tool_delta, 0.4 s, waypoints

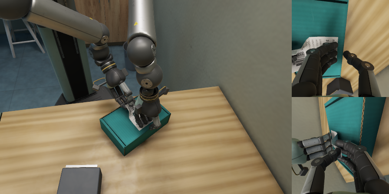R -12 607 457, 55 57 -62, -36 82 44, 0, tips 0 -6 144, 23 -1 145, 0 7 147, -23 -1 145. L 62 616 372, 8 99 -9, 65 -12 -75, 14, tips 0 16 145, 23 -15 147, 0 -15 147, -23 -15 146. Base. Camera 1515, 7 77 63, 100 -9 0

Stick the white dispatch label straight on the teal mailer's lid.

R500500499t500504498i500499500m500488495r500500500 L498498515499500500501t500500500i500500499m500500500r500499500 B500500500
